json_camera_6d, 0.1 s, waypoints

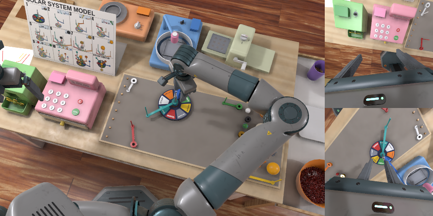R 70 -58 1106, 0 37 93, -42 -84 33, 44. L -489 -36 959, 1 37 93, 100 -4 1, 128. Base. Camera 1177, -1 -37 -93
{"right": {"position": [0.070, -0.058, 1.106], "rotation": [-0.908, 0.389, -0.154, -0.418, -0.845, 0.334], "gripper": 0.044}, "left": {"position": [-0.489, -0.036, 0.959], "rotation": [-0.039, -0.927, 0.374, 0.999, -0.038, 0.008], "gripper": 0.128}, "base": [0.000, 0.000, 0.000]}

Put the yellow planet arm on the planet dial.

{"right": {"position": [0.161, 0.036, 1.066], "rotation": [-0.985, 0.163, -0.059, -0.173, -0.913, 0.369], "gripper": 0.044}, "left": {"position": [-0.488, -0.036, 0.959], "rotation": [-0.039, -0.927, 0.372, 0.999, -0.038, 0.009], "gripper": 0.128}, "base": [-0.001, 0.000, -0.001]}
